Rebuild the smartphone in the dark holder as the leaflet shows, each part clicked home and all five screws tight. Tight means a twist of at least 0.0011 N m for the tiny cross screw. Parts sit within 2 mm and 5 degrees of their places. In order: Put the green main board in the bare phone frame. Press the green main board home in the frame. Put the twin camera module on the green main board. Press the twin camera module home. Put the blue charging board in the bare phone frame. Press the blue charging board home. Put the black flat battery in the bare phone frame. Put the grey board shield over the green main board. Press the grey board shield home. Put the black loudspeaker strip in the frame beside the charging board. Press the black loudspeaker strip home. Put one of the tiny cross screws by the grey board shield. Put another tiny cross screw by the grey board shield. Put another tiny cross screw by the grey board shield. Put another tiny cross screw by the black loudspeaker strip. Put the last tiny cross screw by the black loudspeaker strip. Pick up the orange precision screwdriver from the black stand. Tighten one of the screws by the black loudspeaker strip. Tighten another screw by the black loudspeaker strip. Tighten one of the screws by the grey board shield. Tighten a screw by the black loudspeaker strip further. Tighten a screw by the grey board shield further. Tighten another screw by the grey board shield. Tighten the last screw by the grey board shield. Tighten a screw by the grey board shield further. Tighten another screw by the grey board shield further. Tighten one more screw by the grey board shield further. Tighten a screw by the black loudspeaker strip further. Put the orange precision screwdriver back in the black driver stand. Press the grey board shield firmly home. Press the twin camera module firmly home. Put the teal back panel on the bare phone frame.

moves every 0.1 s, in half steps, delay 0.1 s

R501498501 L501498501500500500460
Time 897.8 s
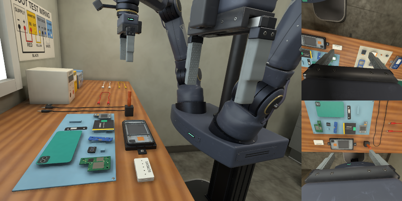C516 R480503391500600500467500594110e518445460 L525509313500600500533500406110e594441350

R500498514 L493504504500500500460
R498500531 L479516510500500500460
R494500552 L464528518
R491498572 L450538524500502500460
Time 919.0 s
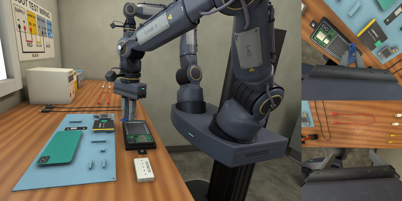C516 R469503486501600500467500594110e545441501 L485553386500600500431500573020e539462339

L520504528500574500500
L516506521500556500500
L513508515500536500500
L509506508500518500500
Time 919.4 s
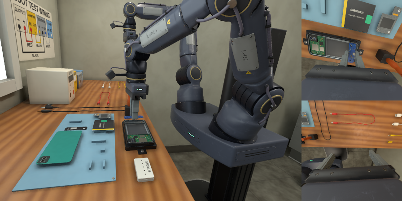C516 R469503486501600500467500594110e545441501 L489554391500600500472500596020e537464338

hold
hold
hold
L501508499500498500500
L500516497500496500500
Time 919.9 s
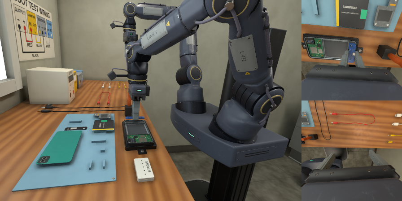C516 R469503486501600500467500594110e545441501 L489554392500600500477500597020e537464338

L499516499
L500510500500500500515
L503504500500500500506
L503500500
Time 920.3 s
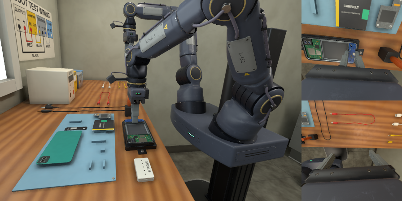C516 R469503486501600500467500594110e545441501 L489557392500600500476500597020e535465339

hold
hold
hold
hold
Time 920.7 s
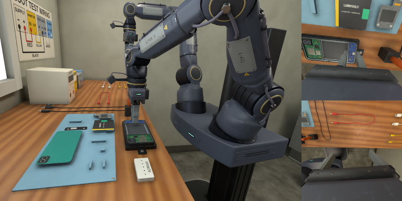C516 R469503486501600500467500594110e545441501 L489558392500600500476500597026e535465339

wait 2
L501496501
L497496514500502500500
L493496527
L495502523500502500500
L500506508
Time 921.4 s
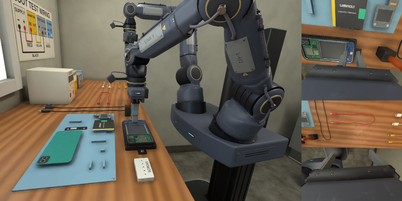C516 R469503486501600500467500594110e545441501 L488557396500600500477500597026e533466341

L503508500
L503508500
L503506500
hold
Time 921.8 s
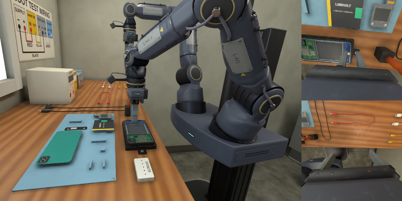C516 R469503486501600500467500594110e545441501 L488558396500600499477501597026e532466341

hold
L499496496500492500500
L494488494501478501540
L489484492501456501540
L486484492501436501540
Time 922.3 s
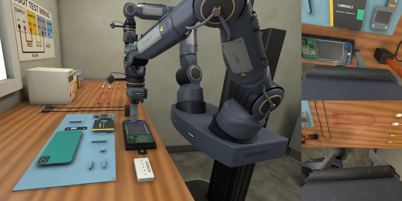C516 R469503486501600500467500594110e545441501 L487557395500600500467500594027e533465342

L481484490500420500540
L479486488500408500540
L477488486500404500531
L477490486500404500500e500492514
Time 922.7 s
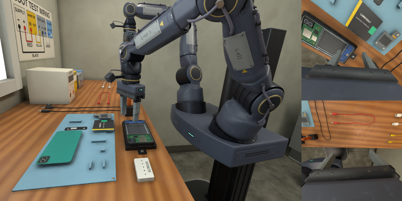C516 R469503486501600500467500594110e545441501 L483555393500600500421500561066e535462346

L477490486500402500500
L477492486500400500500
L477492486499402501500
L477494486500404500500
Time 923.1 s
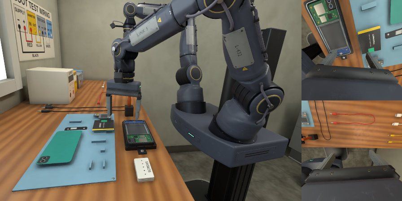C516 R469503486501600500467500594110e545441501 L477553391500600500400500495093e534460350

L476494485500404500500
L474494486500402500500
L474496486499402501500
L476496485499402501500
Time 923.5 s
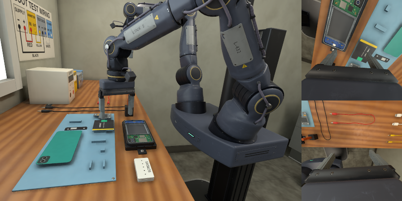C516 R469503486501600500467500594110e545441501 L472552388501600500426500433093e533459354

L476496485501402501500
L476498485501404501500
L477500486500412500500
L481502490500424500500
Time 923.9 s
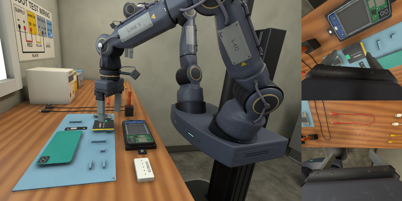C516 R469503486501600500467500594110e545441501 L467552385500600500486500401093e532458359

L486504492500444500500
L490504493499462501500e492506503
L497504494499482501500e494506497
L501502499500494500500
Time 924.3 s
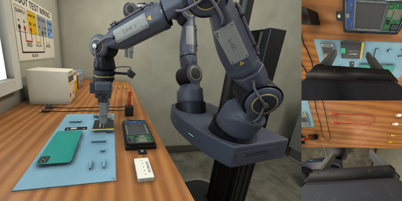C516 R469503486501600500467500594110e545441501 L463553384500600499523499403093e530459361

hold
hold
L500516497
L500534497501502501500
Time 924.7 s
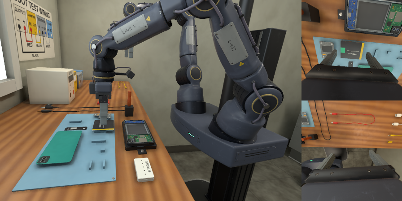C516 R469503486501600500467500594110e545441501 L463553384500600500523500403093e529460361

L500536497
L501522499
L503510500
hold
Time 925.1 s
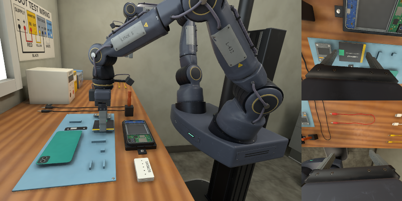C516 R469503486501600500467500594110e545441501 L463559383500600500523500403093e528462361

hold
L500498500500500500486
hold
L501498499
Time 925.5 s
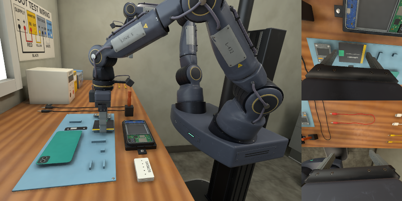C516 R469503486501600500467500594110e545441501 L463560383500600500523500403086e527462361

hold
hold
hold
L503488500499500501495
L506478500
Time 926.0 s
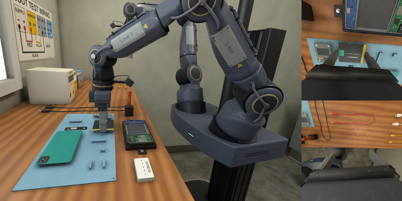C516 R469503486501600500467500594110e545441501 L463559383500600500523500403082e528462361

L527466495500500500500
L552462492
L582468487
L599484487
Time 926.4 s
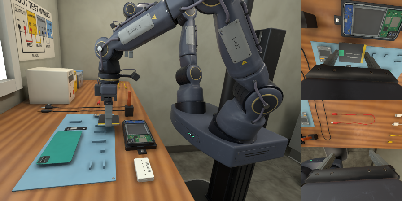C516 R469503486501600500467500594110e545441501 L472553382500600500523500403082e536455358

L600496485
L585504487
L563510489
L544514492
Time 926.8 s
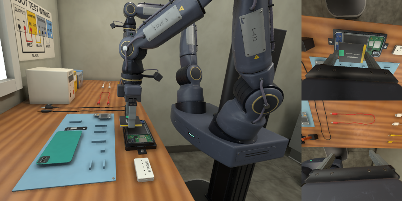C516 R469503486501600500467500594110e545441501 L489553379500600500523500403082e548448355

L523510497
hold
hold
hold
L504506499
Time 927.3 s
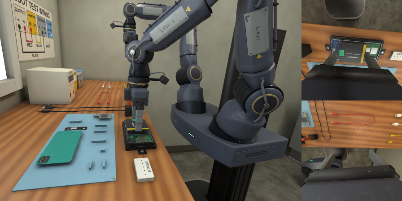C516 R469503486501600500467500594110e545441501 L492555379500600500523500403082e549448355

L504516499
L504516499
L501510499500500500514
L503504500500500500505
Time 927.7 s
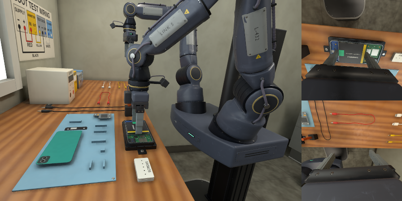C516 R469503486501600500467500594110e545441501 L492558379500600500523500403082e548449355

hold
hold
hold
hold
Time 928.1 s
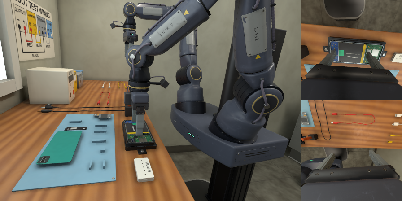C516 R469503486501600500467500594110e545441501 L492558379500600500523500403087e548449355

hold
hold
L501494499
L501492499500500500460
L500492500501500501460
